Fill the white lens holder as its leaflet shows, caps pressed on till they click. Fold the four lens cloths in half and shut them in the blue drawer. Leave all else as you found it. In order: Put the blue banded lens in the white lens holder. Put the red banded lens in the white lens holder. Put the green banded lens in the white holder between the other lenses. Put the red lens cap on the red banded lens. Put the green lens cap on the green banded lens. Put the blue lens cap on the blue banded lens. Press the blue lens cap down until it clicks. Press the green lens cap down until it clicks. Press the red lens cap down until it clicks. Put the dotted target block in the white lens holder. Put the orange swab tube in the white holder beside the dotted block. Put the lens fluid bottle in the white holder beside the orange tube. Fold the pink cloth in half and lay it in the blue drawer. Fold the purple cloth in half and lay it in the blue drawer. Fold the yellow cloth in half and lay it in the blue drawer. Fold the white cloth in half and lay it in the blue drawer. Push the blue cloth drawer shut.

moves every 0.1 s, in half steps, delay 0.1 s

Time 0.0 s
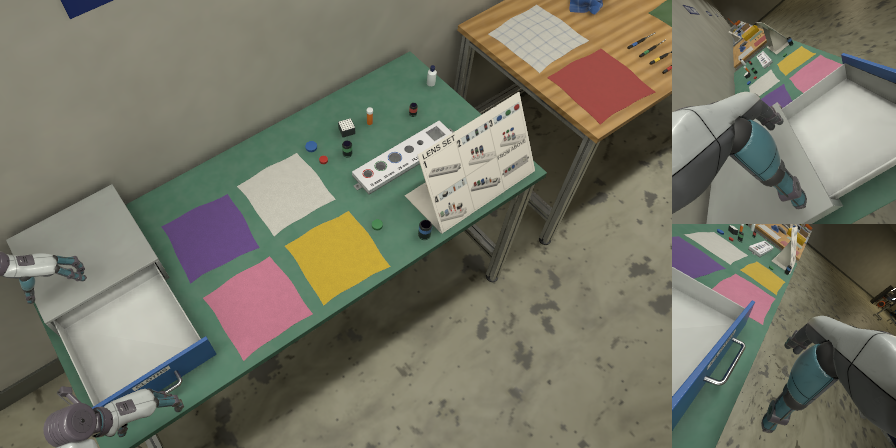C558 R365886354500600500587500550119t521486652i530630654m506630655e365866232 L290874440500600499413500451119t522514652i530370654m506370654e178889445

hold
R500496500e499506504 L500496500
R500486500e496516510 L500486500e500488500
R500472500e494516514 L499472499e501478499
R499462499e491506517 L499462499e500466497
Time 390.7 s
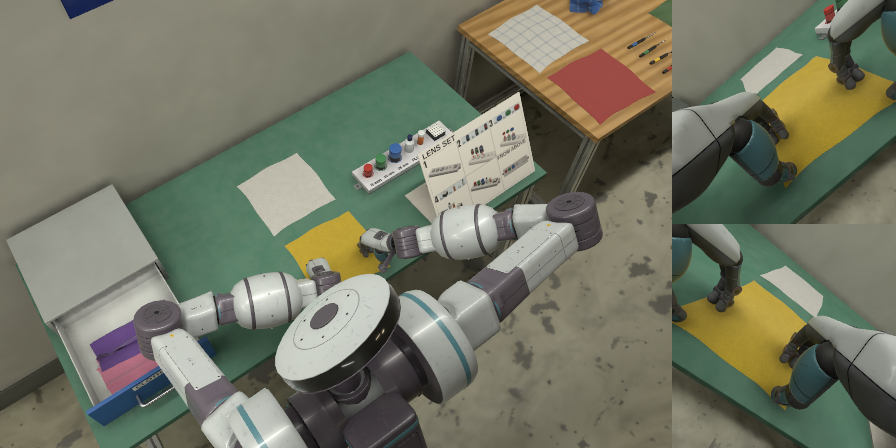C558 R512929486500600499435500576046t521525653i530591654m505592654e631823449 L472930462500600500538500407046t521475653i530409655m506408655e376852397

Rt500501500i500499500m500499500 Lt500498501i500503500m500502500
Ri500500501m501500500 Lt500497500i500502500m500501500
R501504502t501505499i500498500m500499500 L500506500t500494499i500504499m500502499
Rt501509499i500495500m500498500 Lt501490498i500506498m500503499
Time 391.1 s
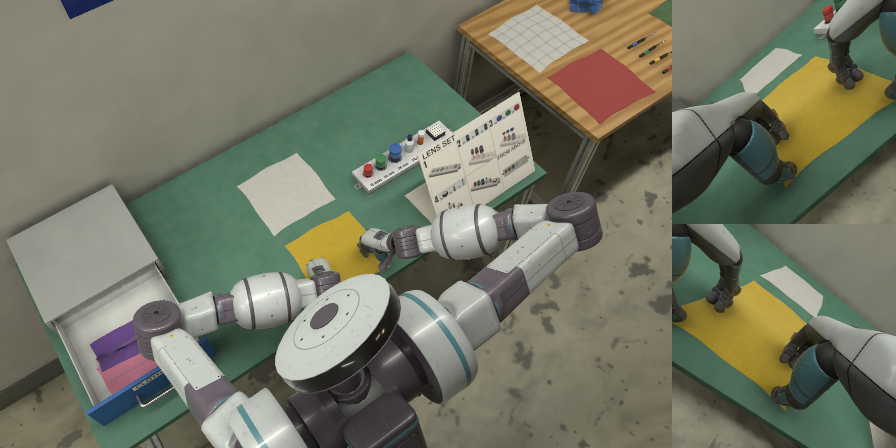C558 R512929486500600500435500576045t521526653i530591655m506591654e631823449 L472930462500600500537500407044t521474653i530411655m506410654e376852397

Rt501510499i500494499m500497500 L498504501i500506499
Rt500507499i500494499m500497500 Lt501490499
R501506502t499495501i500499500m500499500 Lt500503501i500496501m500500501
R500500500500500500500 L500500500500500500500t499506501
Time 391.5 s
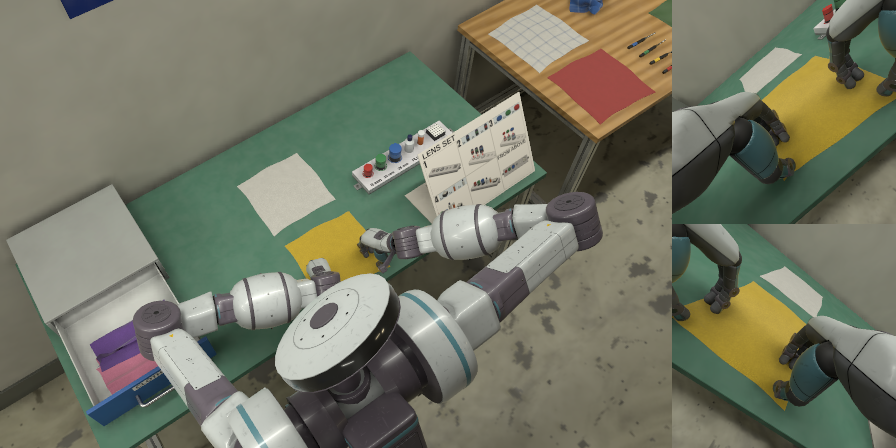C558 R511929487499600500435499576033t522535652i530587654m506588654e631823449 L472930462500600500537500407033t522468652i530417654m506412654e376852397

Rt499492501
Lt499506501
hold
Rt500498500 L500502500t500503501
hold
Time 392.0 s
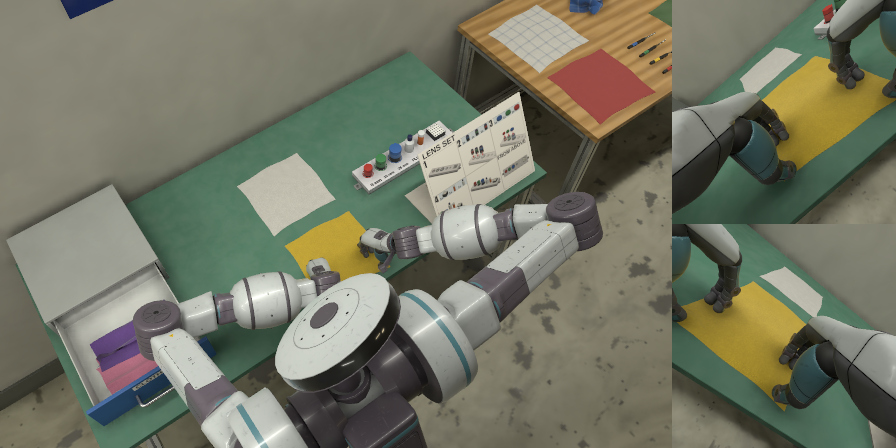C558 R511929487499600500435499576041t521527653i530588655m506588654e631822449 L472930462501600500537500407041t521473654i530412654m506412655e375852397

hold
R500504500t501500500 L500504500
Lt500502500
R500506500t501501500 L500506500
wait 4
Rt501502500i500498500m500498500 Lt500498500i500501500m500502500
Rt501501500i500499500m500500501 Li499500500m500501500
Rt501504500i500497500m500499500 Lt501494499i500502500m500502500
Rt501508499i500494499m500498499 L500506500t501491498i500505499m500503499
Rt501509499 Lt501491498
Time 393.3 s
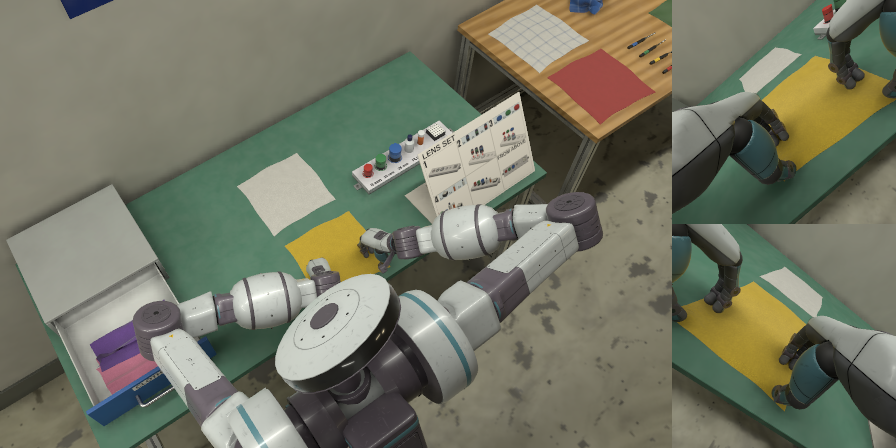C558 R511929487499600500435499576040t521528653i530588655m506587654e631823449 L472930462501600500537499407038t521471653i530413654m506412655e375852397

Rt501508499i500494499m500498500 Lt500493499
R501504502i500496499m500498500 Lm500503500
Rt501506499i500497500m500498500 Lt500497500i500501500
R498502501500500500500t500498501i500503501m500500501 L498500501t500497500i500502500m500503500
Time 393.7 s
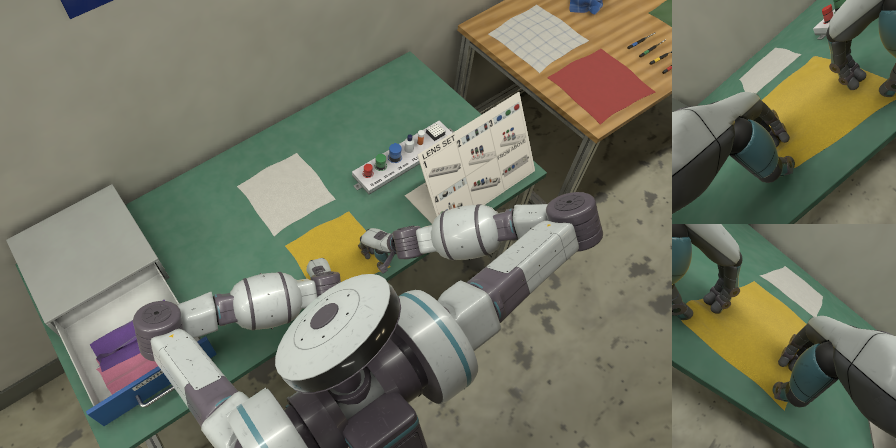C558 R512929486499600500435500576029t522534652i530582654m506585654e631823449 L472930462500600500537500407028t522464652i530417653m506415654e376852397

R500500500t500496501i500505501
Lt500497500i500502500m500503500
R500502500i500505501m500501500 Lt500497500i500502500m500502500
Li500502500m500502500
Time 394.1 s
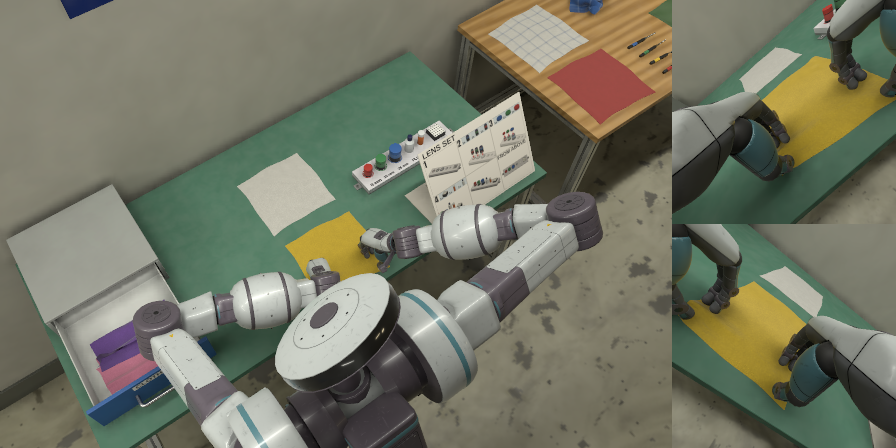C558 R512929487499600500435500576033t522531653i530585654m506585655e631822449 L472930462500600500537500407023t522462652i530419653m506418654e375852397

Rt500498501 L501502502t500499500
Rt500498500 L501504502t500501500m500501500
R500504500i501502500 L500506500t500502500i500499500
R500506500 L500506500t500502501i500499501
Lt500503501
Li500499501
R500506500i500501500
